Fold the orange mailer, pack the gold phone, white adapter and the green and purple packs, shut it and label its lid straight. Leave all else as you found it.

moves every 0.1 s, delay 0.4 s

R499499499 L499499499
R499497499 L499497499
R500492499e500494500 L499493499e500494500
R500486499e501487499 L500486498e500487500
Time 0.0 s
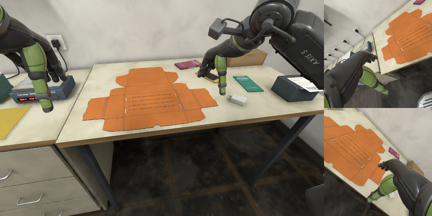C538 R539554351500600500467500595096t515488623i521606624m504606625r487607622l472604602e608546306 L445537314501600500533500406096t515512623i521394624m504394625r487393622l472396602e391512252 E481539

R499480499e500481500 L500480498e500481500
R499475498e499479501 L499476499e501478500
R499473498e499477501 L499474499e501477500
R499475499e499478501 L499475499e501478500
R500479499e500480500 L500479498e500480500
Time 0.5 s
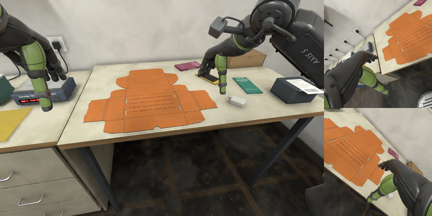C538 R539553351500600500467500595096t515488623i521606624m504606625r487607622l472604602e608547306 L445536314501600500533500406096t515512623i521394624m504394625r487393622l472396602e391513252 E481539

R500480499e500481500 L500480498e500480500
R499479498e500480500 L500479499e500480500
R499479498e500480500 L499480499e500481500
R499479498e500480500 L499480498e500481500
R500480499e500481500 L499481498e499481500
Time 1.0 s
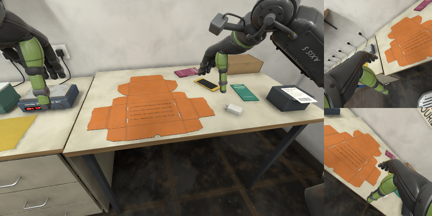C538 R539552351500600500468500595096t515488623i521606624m504606625r487607622l472604602e607546306 L445535314500600500533499406096t515512623i521394624m504394625r487393622l472396602e391513252 E481539

R500478499e500480500 L500479498e500479500
R500479498e501479500 L500479498e500479500
R499478498e500478500 L499478499e500479500
R499478499e500479500 L499479499e500480500
R499479499e500480500 L499479499e500481500
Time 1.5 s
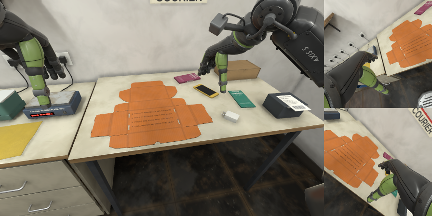C538 R539552351500600500467500595096t515488623i521606624m504606625r487607622l472604602e607547306 L445535314501600500533499406096t515512623i521394624m504394625r487393622l472396602e391513252 E481539

R499482498e501482500 L499482498e499482500
R500486498e502484498 L499487498e498484500
Re502491499 L499493498e498491500
hold
R499499499
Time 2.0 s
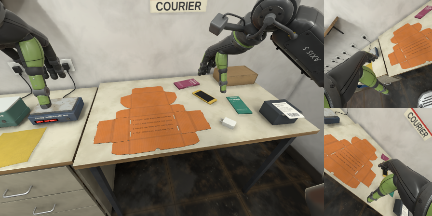C538 R539552351500600500467500595096t515488623i521606624m504606625r487607622l472604602e607546306 L445535314501600500533500406096t515512623i521394624m504394625r487393622l472396602e391512252 E481539

hold
R499497498
hold
B505497497
L500499499 B516492490
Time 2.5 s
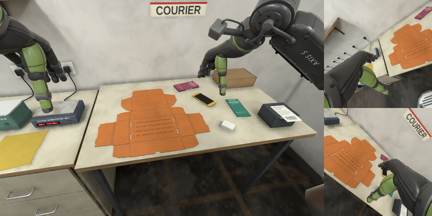C538 R539554351500600500468500595096t515488623i521606624m504606625r487607622l472604602e608546305 L445537313501600500533499406096t515512623i521394624m504394625r487393622l472396602e391512252 E481539

B530485481
B540480474
L501502509 B547476470
B549474468
B547475469
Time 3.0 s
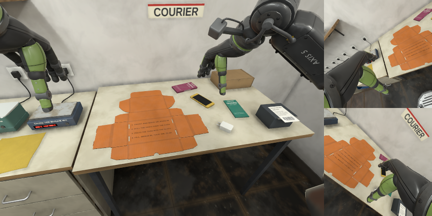C538 R539553352500600501468499595096t515488623i521606624m504606625r487607622l472604602e608546309 L445536314501600501533500406096t515512623i521394624m504394625r487393622l472396602e391512255 E481539

B541479473
B531485480
B518491488
hold
hold
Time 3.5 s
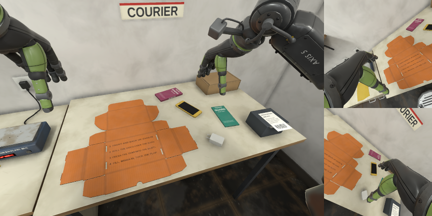C539 R539554351500600500468500595096t515488623i521606624m504606625r487607622l472604602e607546302 L445537313501600499533499406096t515512623i521394624m504394625r487393622l472396602e390512247 E481539

hold
hold
hold
hold
hold
